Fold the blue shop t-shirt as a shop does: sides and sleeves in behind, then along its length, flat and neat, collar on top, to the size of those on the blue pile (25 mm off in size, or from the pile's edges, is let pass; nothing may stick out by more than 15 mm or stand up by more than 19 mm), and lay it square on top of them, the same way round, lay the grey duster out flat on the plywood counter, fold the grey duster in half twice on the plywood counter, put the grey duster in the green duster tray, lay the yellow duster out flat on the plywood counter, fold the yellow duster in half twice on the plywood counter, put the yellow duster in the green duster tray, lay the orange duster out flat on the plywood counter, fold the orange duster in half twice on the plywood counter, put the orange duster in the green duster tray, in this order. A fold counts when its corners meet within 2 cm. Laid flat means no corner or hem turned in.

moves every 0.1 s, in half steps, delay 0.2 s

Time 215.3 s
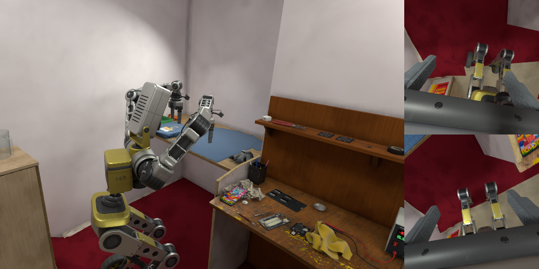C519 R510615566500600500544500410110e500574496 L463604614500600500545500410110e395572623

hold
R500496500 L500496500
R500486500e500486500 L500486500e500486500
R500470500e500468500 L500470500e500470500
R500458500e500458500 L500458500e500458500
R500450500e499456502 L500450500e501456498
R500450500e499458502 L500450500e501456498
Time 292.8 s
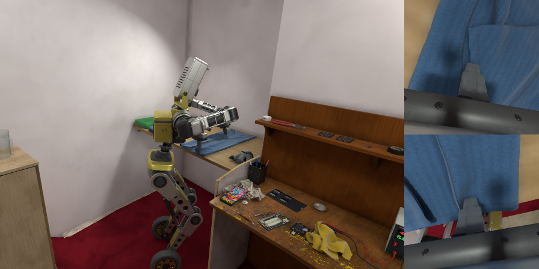C519 R504664642506600494572491431000e546584596 L560663742533591524583484446000e472597744

R510476508 L473472499
R516460508 L474456495
R519452507 L477448494
R513466505 L487464495
hold
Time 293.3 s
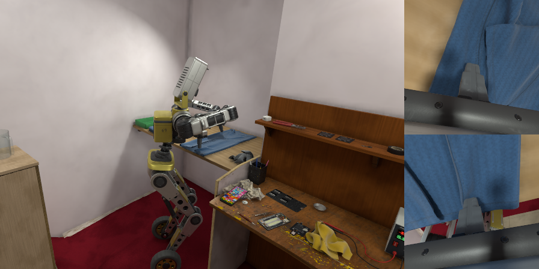C519 R505659645506600494572491431000e546582596 L551657743533591524583484447000e463598745

hold
hold
R517494481502514501510 L496492482500514506510
R537488462502528501500 L493484461500526513521
R544486454502532501500 L491480452501530515500
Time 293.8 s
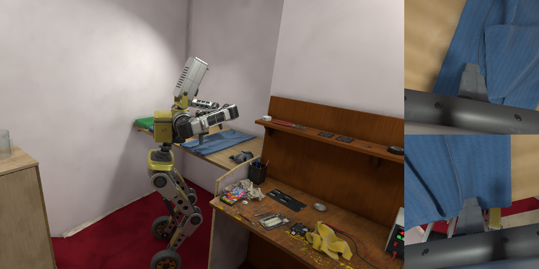C519 R506655645506600494572491431000e546581595 L550652742533591524583484447000e461598745

R541486455502532501506 L491482452502530513511
R541486457504532501500 L491484454502532513500
R540486459504532501505 L491484452501532515510
R539488461502532501500 L493488453501530515500
R537488462502532501505e504486440 L493494453499530515500e524484498
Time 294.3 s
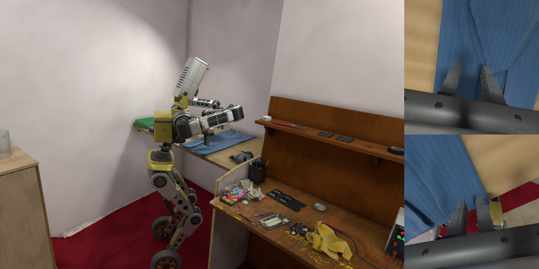C519 R517651634504600495550494413016e552578578 L547648731527595517567494426032e464596745

R534488463502532501500 L493498453500532511500e518484498
R534490463502532501505 L494498451502532507500
R534492465502532501500 L492500451502532505500
R530492468502532501506 L494500451501534504500
R527492471502532501500 L493502453501534504500
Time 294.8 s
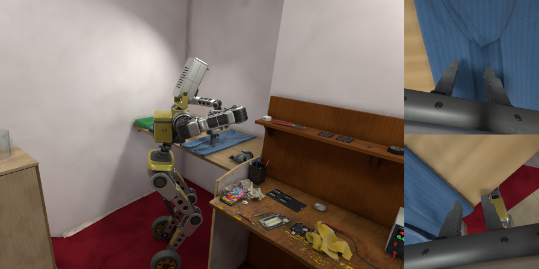C519 R526648624502600497521497402031e553576561 L545646718521597511542501409042e469593744

R525494473502532501505 L493502453502534505500
R522496474502532501500 L494500451502534505500
R521498478502532501500 L496498452501534504500
R517500481502530501500 L497500450501534504500
R516500480502530501500e492494474 L496500452502532505500
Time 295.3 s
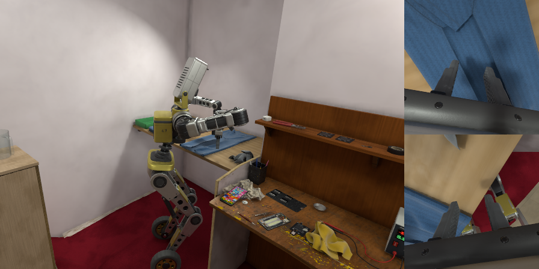C519 R534646616500600499491499400042e552576548 L543646705519598507511505401042e474591743

R516500480500528500500 L494500451502532505500
R515500482500528500500 L495502449501534504500
R514500484500528500500 L497502450501534504500
R515500482500528500500 L496500452502534505500
R515500482500530500500 L494500451502534505500
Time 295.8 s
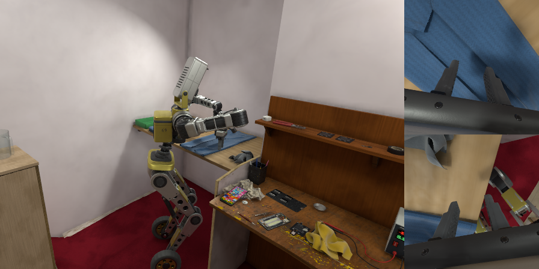C519 R538646610500600500463500407042e550575541 L541646691516599503480506402042e482589741

R514500484500530500500 L497500450501534504500e538482482
R514500484498528499500 L497500450501532504500
R512500483500528500500 L497500450501532504500
R512500485500530500500 L497502450501534504500
R509500486500530500500 L499502449502534505500
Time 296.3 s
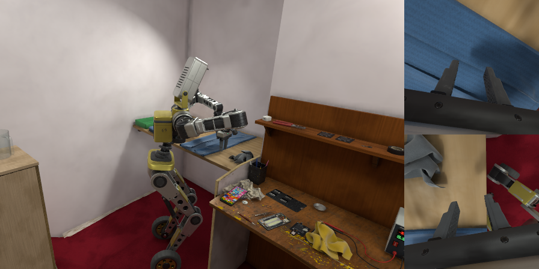C519 R542646606500600500439500420042e548575536 L540646678512599500450507414042e493585737

R509502486500528500500 L499500449502534505500
R509502486500528500500e491494488 L499500449501532504500
R508502488500528500500 L497502450501532504500
R508500490500528500500 L497502450502534505500e542488464
R506500489500530500500 L499500449502534505500
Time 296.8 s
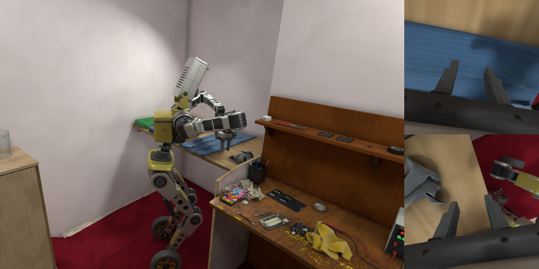C519 R545646602500600500420500440042e546575531 L539646664508600499425505434042e505583729

R505502491500530500500 L500500447501534503500
R503502492500528500500 L499502449501534504500
R502502494500528500500 L499504449501532504500
R502504494500528500500 L502502448501532504500
R499504496500526500500 L500502451501532504500
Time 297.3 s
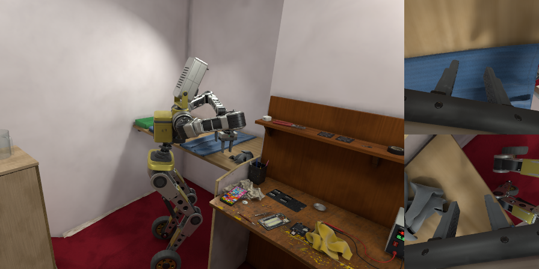C519 R546647599500600500407500464042e545575529 L539647650503600499408502462042e516581718

R499502497500516500500 L500502470501520503500
L500500489
hold
hold
B500500501
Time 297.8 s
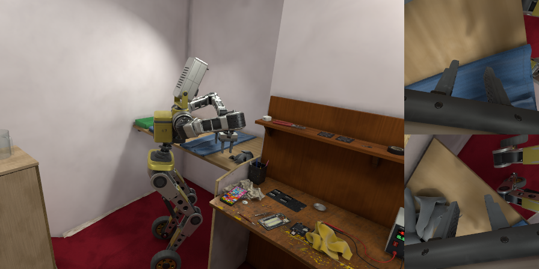C519 R546647598500600500402500482042e545575528 L538647640500600500402500482042e523582710

B498500507
B493500518
B488500532
R499498502 B484499544
L499500502 B481499554
L499500502 B478499563
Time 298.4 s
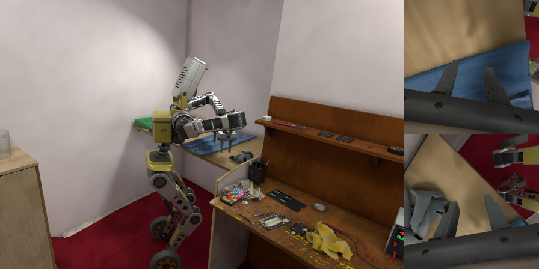C519 R544647602500600500403500476042e546575532 L534647643500600500403500477042e515582712

B476499570
B474498574
R500500500 B474498575
B474498573
B475498570
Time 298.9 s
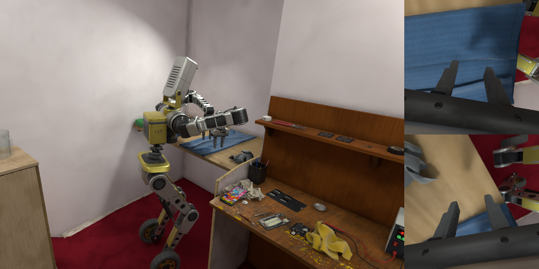C519 R533647619500600500411500454042e552575552 L513647657500600500411500454042e478582719

B477498564
B481499556
B484500546
B488500535
B492500522
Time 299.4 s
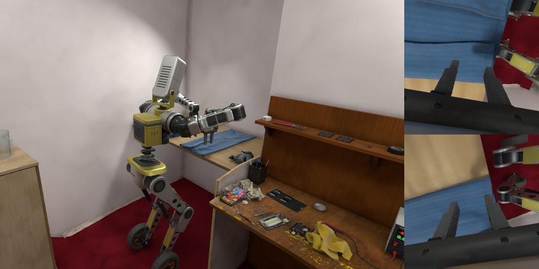C519 R517647633500600500426500433042e552575573 L488647665500600500426500433042e439582716

R501500498
R501500498500502500500 L503500499
hold
hold
R500500500
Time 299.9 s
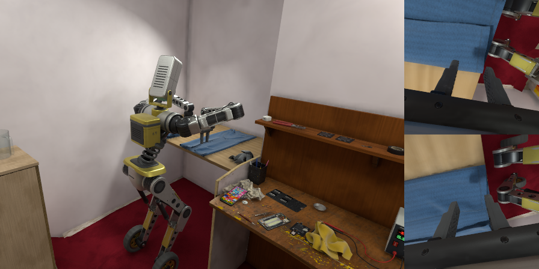C519 R511647636500600500431500428042e551575579 L481647666500600500431500428042e428582714

hold
hold
R498528499 L501528498
R496556499 L499556497
R494562498 L499562497
R494554498 L501554498
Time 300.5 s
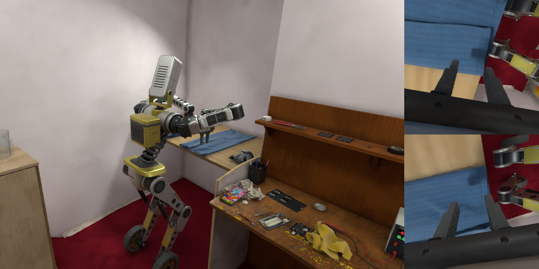C519 R511651636500600500430500428042e551576579 L481651666500600500431500428042e428583714

R496544499 L501544498
R498536499 L501534498
R500526500 L498526499
R500520500 L500518500
R500514500 L500514500
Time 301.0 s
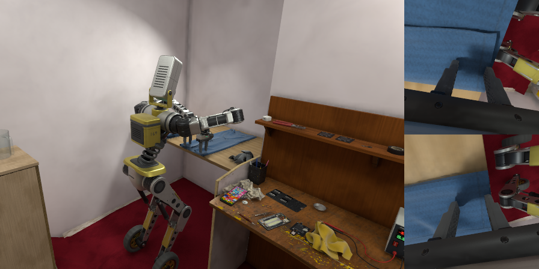C519 R510664636500600500430500428042e553583583 L481664665500600500431500428042e431590714

R500512500 L500512500
R500510500 L500510500
hold
L500506500
hold
hold
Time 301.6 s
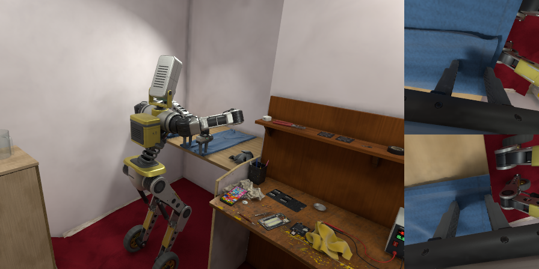C519 R510667636500600500430500428042e553585584 L481666665500600500431500428042e432593714

hold
R500506500500500500493 L500506500500500500493
Re499494502
hold
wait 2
R502506501500500500493 L500506500500500500493
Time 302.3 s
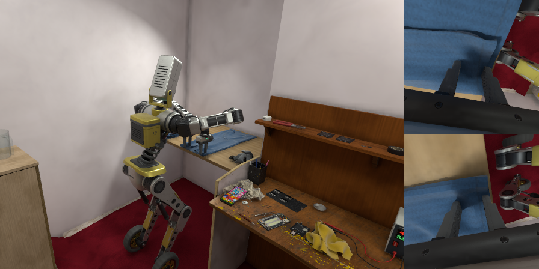C519 R510667636500600500430500428035e553584585 L481666665500600500431500428035e432593714

hold
L500506500500500500497
hold
R500506500500500500492 L499506502500500500495
hold
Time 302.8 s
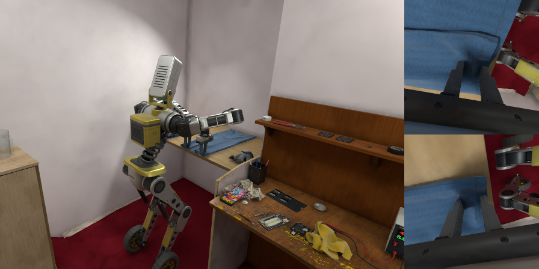C519 R510667636500600500430500428029e553584585 L481666665500600500431500428026e432593714

hold
hold
R502506501500500500493 L499506502501500503492
hold
R500506500500500500497 L500506500500500500500
hold
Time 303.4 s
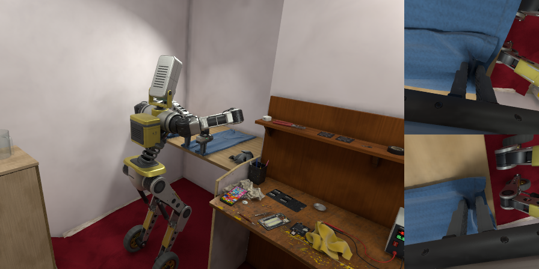C519 R510667636500600500430500428015e553584585 L481666665500600500431500428014e432593714

R500506500500500500496 L499506502500500500494
hold
hold
hold
R500506500500500500495 L498506499500500500495
Le500494500
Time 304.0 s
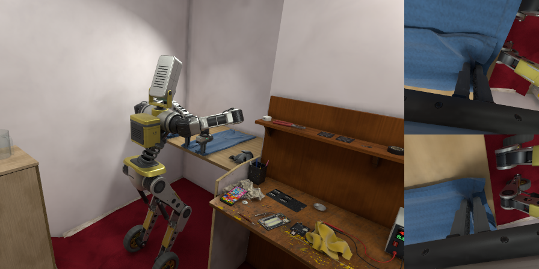C519 R510667636500600500430500428008e553584585 L481667665500600500431500428007e432593714

hold
hold
hold
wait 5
R499492497 L496492499
R498478495 L493478495
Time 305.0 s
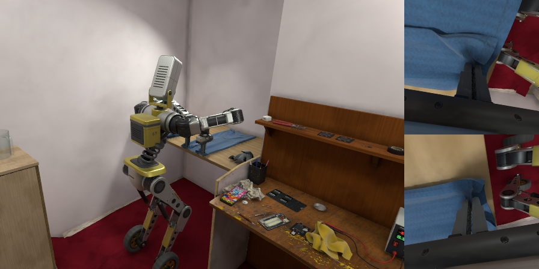C519 R510667636500600500430500428004e553584585 L481667665501600500431501428003e432592714

R494468494 L494470494
R494466494 L494466494
R496468494 L496468494
R496468494 L496468494
R494468494 L496468494499500502500
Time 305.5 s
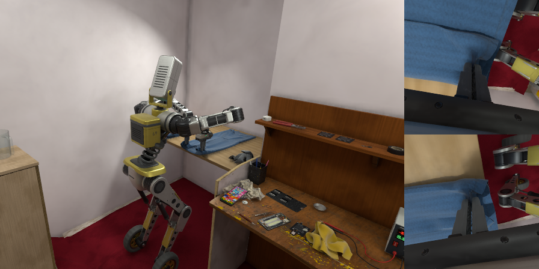C519 R509660635500600501430501428004e552581582 L480660664501600500431500428003e431589714

R493468495 L496468494
R494468494498500499500 L494468494
R496470494 L493470495
R497482497 L497482497
hold
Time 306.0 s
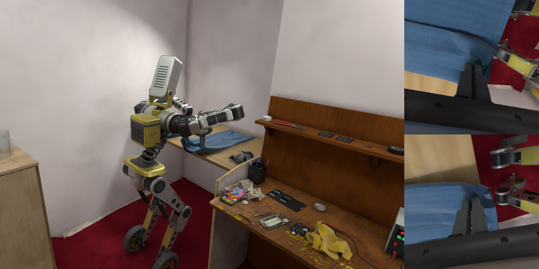C519 R508650633500600500431500428004e552576579 L478650662500600500431500428003e429583714

hold
hold
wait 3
R502518501 L499518502
R504534501e504512508 L501534504
R506540502e504514508 L500540506
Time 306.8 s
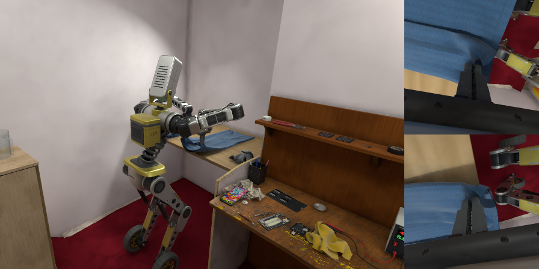C519 R507650633500600500431500428004e551576579 L478650662500600500431500428003e429583714

R504536501e504514508 L499536504
R504532501 L499532504
R502528501 L499528504
R503526499 L499524502e502506501
R502520501 L499520502
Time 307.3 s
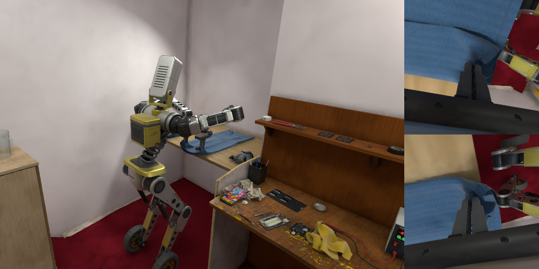C519 R509659634500600500431500428004e552580582 L478659663500600500431500428003e430588714

R502514501 L500514500
R500508500500500500510 L499510502500500500510
R497504497500500500509 L498504499
R496502494500500500519 L495500496500500500513
R493500491 L493500491
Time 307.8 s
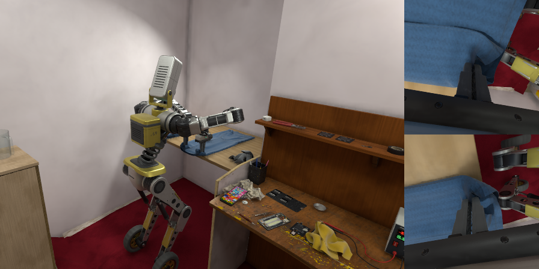C519 R509664633500600500431500428007e553582583 L478664664500600500431500428013e430590715

R491500490500500500514 L491500490500500500514
R489500488 L489500488
R488500487500500500503 L488500487501500498503
R486494485506500496500 L484494486506500496500
R487488483509500493503 L484488486509500493504
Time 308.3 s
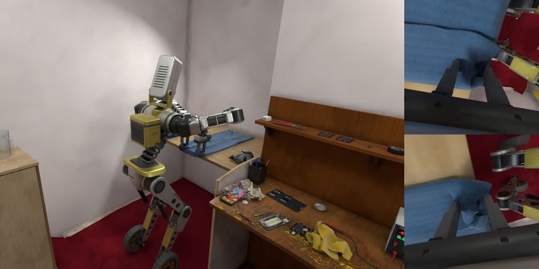C519 R507664631500600500431500428040e553582583 L476664661500600500431500428040e430590714

R486480480510500491500 L480480484510500489500
R488476481510500491504 L478472484512500489503
R491482488506500494500 L474464482512500489500
L474464482510500491500
R500500500 L484478490506500496500
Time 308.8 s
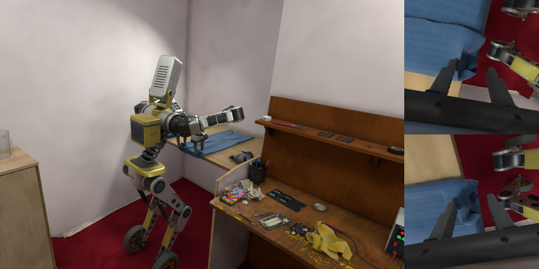C519 R503660626507599507431510428050e552579581 L471660657508599508431511428050e431586713

L494492498
L500500500500500500500
hold
hold
R504488506499500502490e498488495 L507492505497500503490
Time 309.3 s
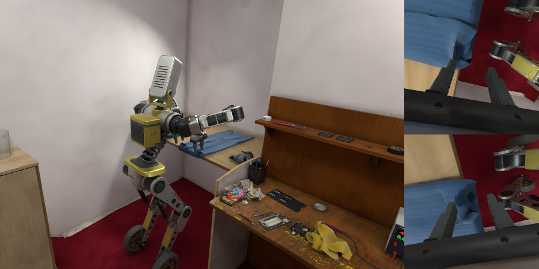C519 R503659626508599508431511428050e552579581 L467655655512598513432518429050e432582712

R509476512496500505480 L516486510493500508480
R512478515494500506500 L521488514491500507500
R511486517494500506490 L523494514491500507490
R514492522 L526498518494500506500
R515498524497500503490 L529504521494500506490
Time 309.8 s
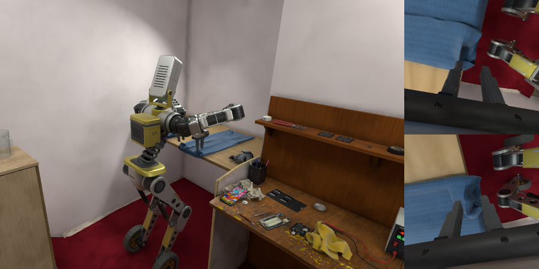C519 R505655628504600505431506428020e552577579 L470653657507599508431511428020e430582713

R518504526495500502500 L531508521494500506500
R520504528497500503490 L531512521494500504490
R515504522497500503500 L527514518496500505500
R511508517497500503500 L521518514496500505500
R509516512 L512522508e507508498
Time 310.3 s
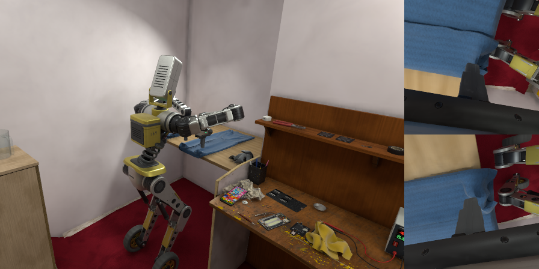C519 R509655635501600501430502428000e552578581 L478654663502600502431502428000e429585714

R504524506 L507528505
R503532503 L504534501
R501538503e503514510 L502536501
R502526501e499506508 L499524502
R500510500
